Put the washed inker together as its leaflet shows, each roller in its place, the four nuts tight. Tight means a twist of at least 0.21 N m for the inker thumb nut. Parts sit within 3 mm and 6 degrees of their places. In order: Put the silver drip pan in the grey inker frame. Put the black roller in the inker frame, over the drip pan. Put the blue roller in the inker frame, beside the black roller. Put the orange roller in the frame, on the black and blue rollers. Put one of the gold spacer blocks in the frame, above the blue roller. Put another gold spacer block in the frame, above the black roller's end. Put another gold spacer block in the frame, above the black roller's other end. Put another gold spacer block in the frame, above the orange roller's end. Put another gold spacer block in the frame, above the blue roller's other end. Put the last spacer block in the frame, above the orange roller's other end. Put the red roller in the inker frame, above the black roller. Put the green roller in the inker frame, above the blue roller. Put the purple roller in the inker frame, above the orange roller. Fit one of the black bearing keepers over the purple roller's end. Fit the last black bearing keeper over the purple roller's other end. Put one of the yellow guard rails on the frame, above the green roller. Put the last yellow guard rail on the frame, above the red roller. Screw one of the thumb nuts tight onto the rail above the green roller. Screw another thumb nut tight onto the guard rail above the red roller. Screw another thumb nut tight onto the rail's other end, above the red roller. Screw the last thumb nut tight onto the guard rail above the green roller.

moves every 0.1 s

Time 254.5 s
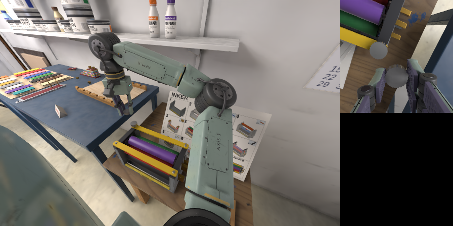C539 R452575346500600500400500499028e534546324 E532539

R494501467500459500500e503496497
R495501466500459500500
R495503466499459500500e499504502
R495504466499459499500e499498500
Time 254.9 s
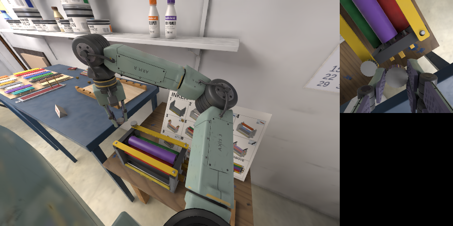C539 R450575332499600500419500442028e535545324 E532539

R495504466500459499500e496502502
R495505470499463500500e494510506
R496508476499470500500
R497511483499479500500
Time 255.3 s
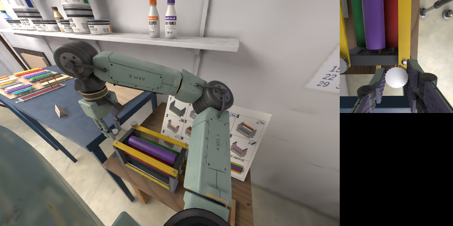C539 R448578319500600500460500408028e533548326 E532539

R498514490500489500500
R499513496500495500500
R500507499
hold
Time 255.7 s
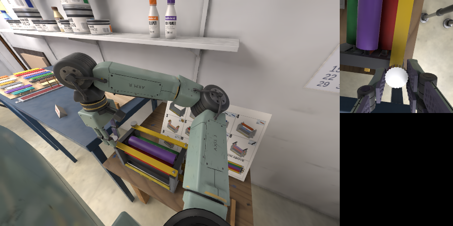C539 R448583316500600500471500404028e532552327 E532539

hold
R500503501e503497498
R500507501e505493496
R500508501e505493496
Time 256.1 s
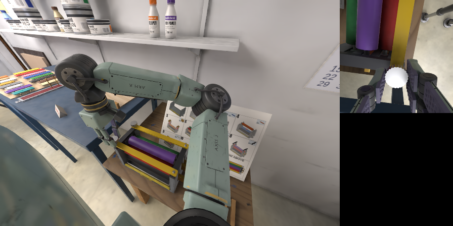C539 R448584317500600500470500404028e533550326 E532539

R500506500e505495497
R500504500e503496498
hold
R500501501500501500500
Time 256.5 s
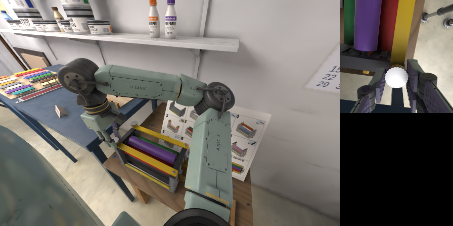C539 R448586317500600500471500404028e534549326 E532539

hold
hold
R500501501500523500500
R500501501500547500500
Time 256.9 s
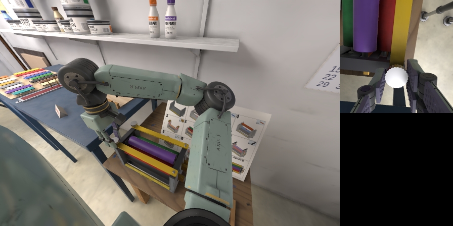C539 R448586317500600500459500409028e535547325 E532539

R500501501500558500500
R500501501500557500500e504487492
R500501501500558500500e501499499
R500501501500557500500e500502501
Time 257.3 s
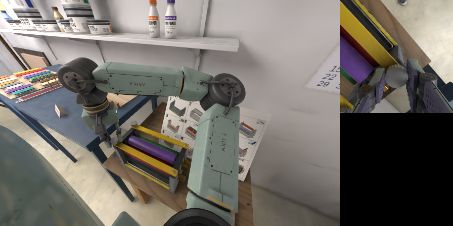C539 R448586317500600500404500471028e536541321 E532539

R500501501500557500500e500500500
R500501501500558500500e500500500
R500501501500558500500e501498499
R500501501500558500500e500500500
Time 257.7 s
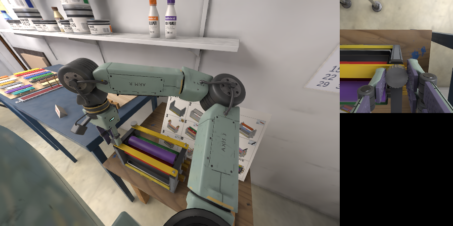C539 R448586317500600500410500543028e537540321 E532539

R500501501500558500500e499504502
R500501501500558500500e499503501
R500501501500557500500e500500500
R500501501500558500500e500500500
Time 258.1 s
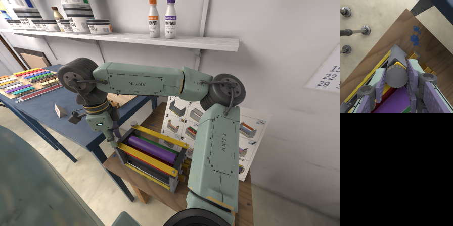C539 R448586317500600500472500596028e537541321 E532539

R500501501500558500500e500498499
R500501501500557500500e500500500
R500501501500558500500e499504502
R500501501500557500500e500499499
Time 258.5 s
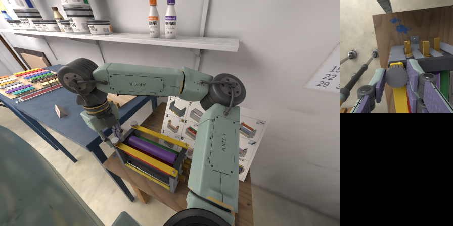C539 R448586317500600500553500585028e537541321 E532539

R500501501500559500500e500499500
R500501501500559500500e500502501
R500501501500557500500e500500500
R500501501500557500500e500501501
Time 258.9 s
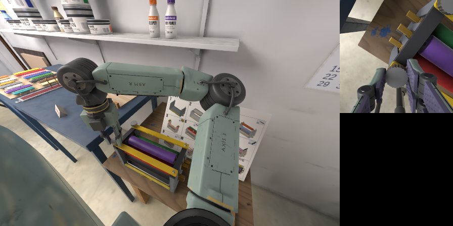C539 R448586317500600500600500505028e537540321 E532539

R500501501500557500500e500505503
R500500501500557500500e501497498
R500499501500558500500e502490494
R500498501500554500500e502492495
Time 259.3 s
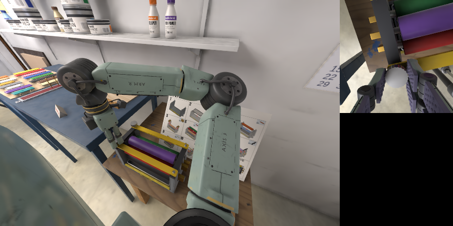C539 R448586317500600500570500429028e537539320 E532539

R500497501500534500500
R500497501500513500500
hold
hold
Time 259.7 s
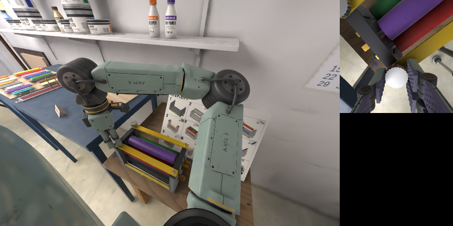C539 R448586317500600500545500410028e537537319 E532539

R500500500500500500500
hold
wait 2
R500499500500496500510
R500498501500490500508
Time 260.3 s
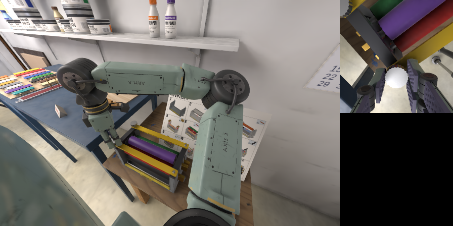C539 R448586317500600500548500412030e537537319 E532539

R500498501500472500500
R500499500500452500500e495525514
R500500499500443500500
R500501500500443500500
